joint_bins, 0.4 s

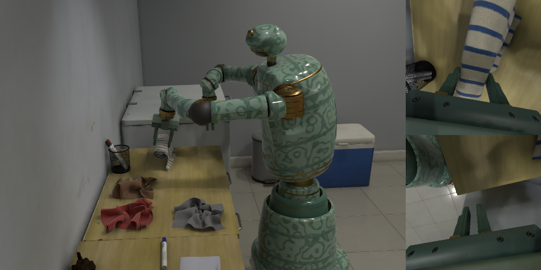R joints 96 60 -85 140 122 -113 27, 377 -221 835, 0 -1 -100, 100 -1 0, 14. L joints 101 3 -89 74 106 -103 13, 596 -36 833, 21 -1 -98, -98 1 -21, 52. Torso joints 187. Base. Camera 491 1752 1482, -4 -94 -33, -100 5 -3

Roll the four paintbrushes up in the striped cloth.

128 128 128 128 128 128 128 33 128 124 130 116 120 131 118 117 128 128 128 128
